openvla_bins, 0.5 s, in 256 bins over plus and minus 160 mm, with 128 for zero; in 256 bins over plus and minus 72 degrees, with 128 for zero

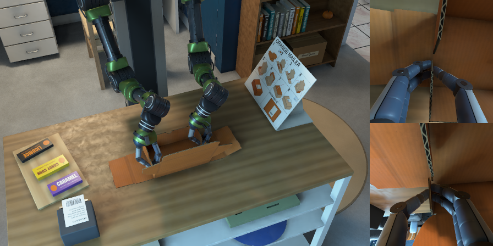R -131 161 1547, 17 93 33, 94 -25 24, 0, tips 0 -8 144, 12 6 145, -12 6 146. L 64 76 1665, 5 77 64, -94 25 -23, 0, tips 0 7 144, 12 -7 146, -12 -6 145. Base. Camera 1241, -2 -72 -70

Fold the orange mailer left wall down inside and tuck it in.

125 128 139 106 134 123 0 128 128 128 128 128 128 128 128 128 128 128 128 128 128 128 0 128 128 128 128 129 127 128 128 128 128 128 128
